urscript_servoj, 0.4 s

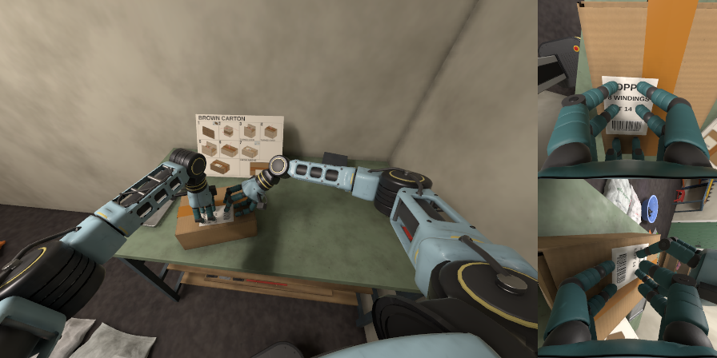R joints 65 46 -80 86 118 -48 -63, 537 -75 136, 11 77 -63, 9 62 78, 30, tips 19 -23 131, 19 23 131, -19 23 131, -19 -23 131. L joints 73 3 -74 54 67 -92 -142, 555 9 120, 0 0 -100, 98 -19 0, 23, tips 19 20 131, 19 -19 131, -19 -20 131, -19 20 131. Torso joints 788. Base. Head -23 43. Camera 128 -34 633, 67 -29 -68, -40 -92 0
servoj([1.1336, 0.7990, -1.3882, 1.4924, 2.0576, -0.8411, -1.1071]) # right
rq_move(186) # right
set_thumb([0.019, -0.023, 0.131]) # right
set_index([0.019, 0.023, 0.131]) # right
set_middle([-0.019, 0.023, 0.131]) # right
set_ring([-0.019, -0.023, 0.131]) # right
servoj([1.2708, 0.0449, -1.2909, 0.9472, 1.1734, -1.6029, -2.4802]) # left
rq_move(203) # left
set_thumb([0.019, 0.020, 0.131]) # left
set_index([0.019, -0.019, 0.131]) # left
set_middle([-0.019, -0.020, 0.131]) # left
set_ring([-0.019, 0.020, 0.131]) # left
set_torso([0.788])
set_base([0.000, 0.000, 0.0000])
set_head([-0.4086, 0.7494])

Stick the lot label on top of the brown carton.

servoj([1.1347, 0.8694, -1.3692, 1.5398, 2.0677, -0.8511, -1.0948]) # right
rq_move(187) # right
set_ring([-0.019, -0.022, 0.131]) # right
servoj([1.2716, 0.0443, -1.2917, 0.9467, 1.1719, -1.6030, -2.4799]) # left
rq_move(201) # left
set_index([0.019, -0.020, 0.131]) # left
set_ring([-0.019, 0.019, 0.131]) # left
set_base([0.000, 0.000, -0.0001])
